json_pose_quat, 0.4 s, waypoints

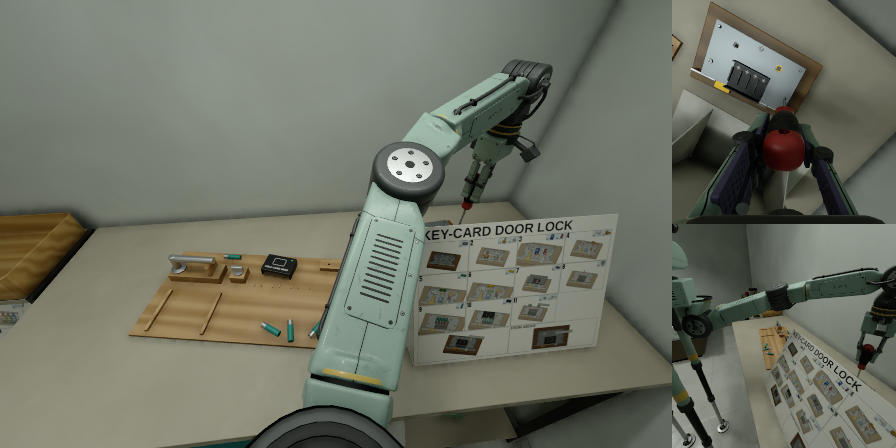R 751 -419 984, 0 0 -100, 53 -85 0, 30. Base. Camera 239 -9 1357, 74 -8 -66, -10 -99 0
{"arm": {"position": [0.751, -0.419, 0.984], "rotation": [0.001, -0.961, -0.278, 0.000], "gripper": 0.030}, "base": [0.000, 0.000, 0.000]}

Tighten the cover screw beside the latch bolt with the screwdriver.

{"arm": {"position": [0.751, -0.415, 0.982], "rotation": [0.000, -0.977, 0.214, 0.000], "gripper": 0.021}}
